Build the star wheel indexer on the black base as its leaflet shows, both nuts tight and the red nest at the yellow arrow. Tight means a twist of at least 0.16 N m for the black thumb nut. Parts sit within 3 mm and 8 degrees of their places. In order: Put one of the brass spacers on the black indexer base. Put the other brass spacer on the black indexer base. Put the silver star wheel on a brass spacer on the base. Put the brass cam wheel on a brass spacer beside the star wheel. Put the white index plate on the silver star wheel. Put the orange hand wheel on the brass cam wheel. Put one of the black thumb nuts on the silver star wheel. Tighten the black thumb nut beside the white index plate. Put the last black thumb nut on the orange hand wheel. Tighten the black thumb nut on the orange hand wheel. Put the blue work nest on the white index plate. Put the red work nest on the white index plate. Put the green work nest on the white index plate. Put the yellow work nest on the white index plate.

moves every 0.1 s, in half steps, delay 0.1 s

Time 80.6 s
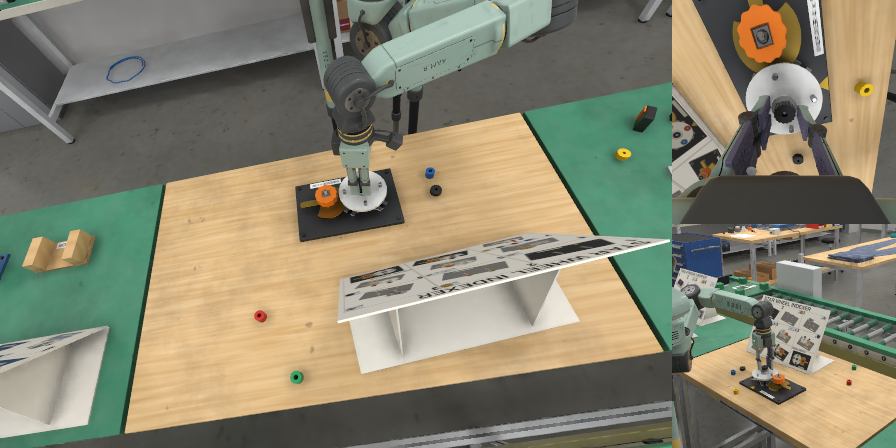C560 R494646360500600500507500600034e575583398

hold
R499500498500498500500
hold
hold
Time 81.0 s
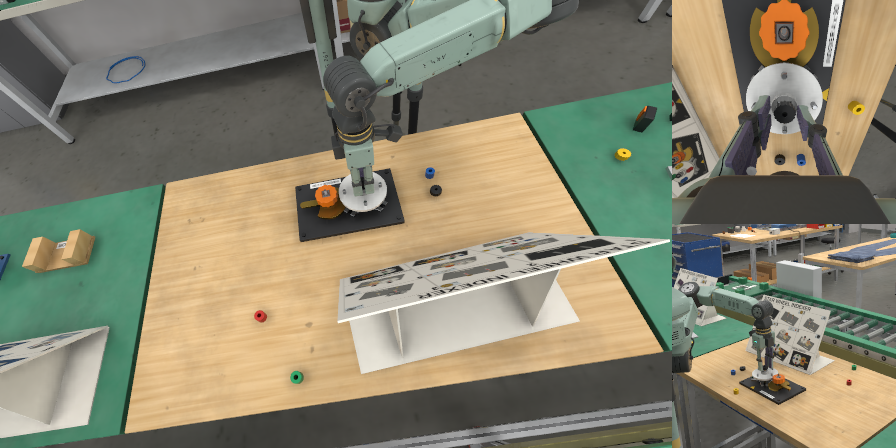C560 R494646360501600500488500599034e575580399

R500500500500528500487
R500500500500558500500
R500500500500590500500e511544485
R502500499500612500500
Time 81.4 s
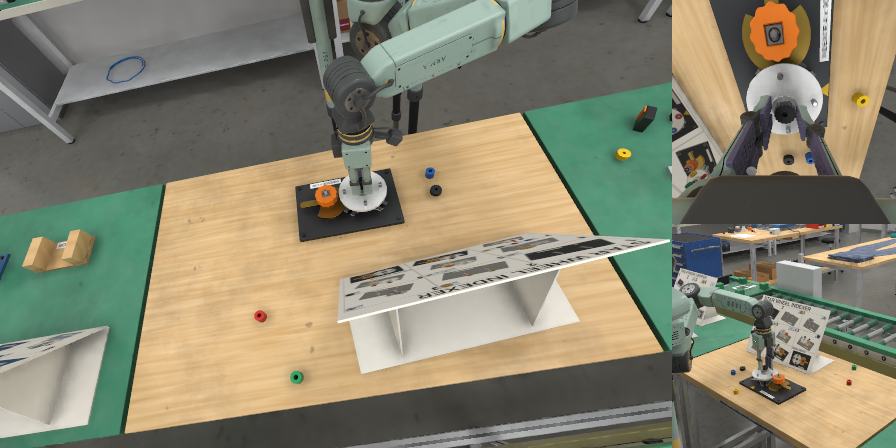C560 R494646360501600500501500600031e575583398

R500502497500622500500
R499502498500622500500
R500502500500622500500e504550482
R502502499500626500500
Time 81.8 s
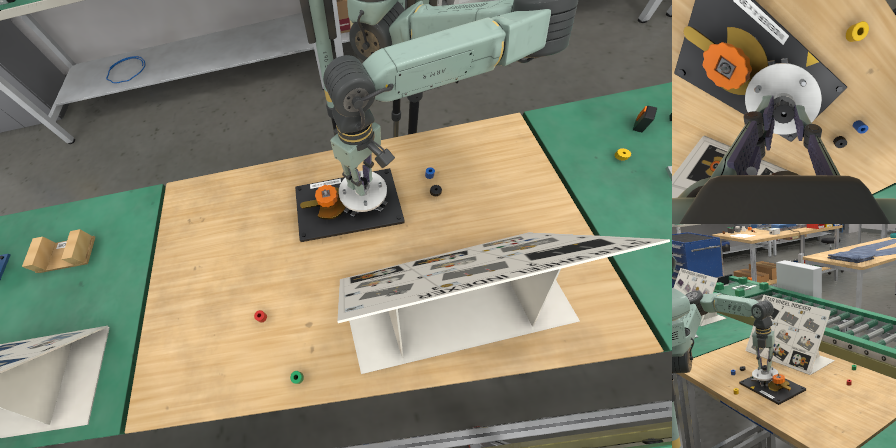C560 R494646360501600500579499562025e577593394

R502502499500624500500e502524493
R502502499500626500500e500512497
R502502499502622499500e501496502
R502502499502622499500e500500500
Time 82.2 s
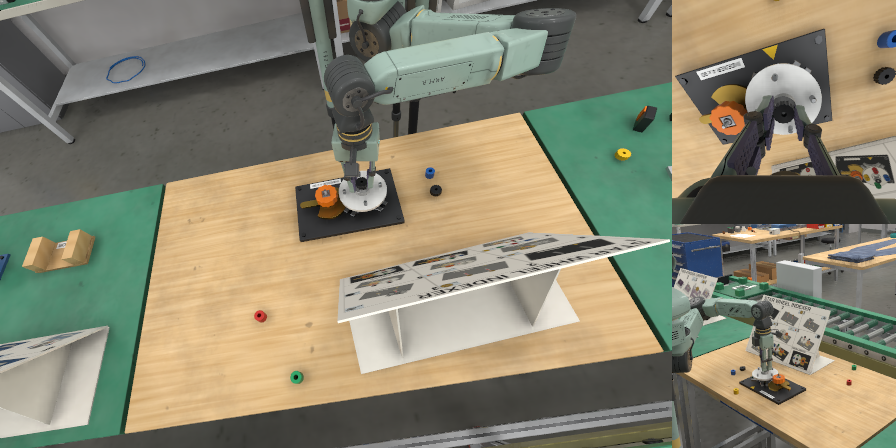C560 R494646360500600499597499475025e577599392

R503502500502624499500e503504500
R503502500500622500500e501502502
R504502499502624499500e502506499
R503502498502622499500e501496502
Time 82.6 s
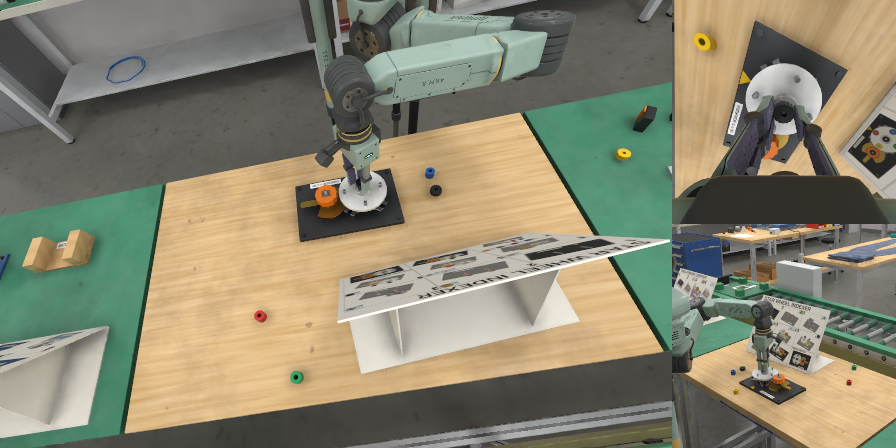C560 R493646360500600499542500409025e577599392

R503502498502624499500e500500500
R503502498500622500500e500494503
R503502498499624498500
R503502498499624498500e501496502
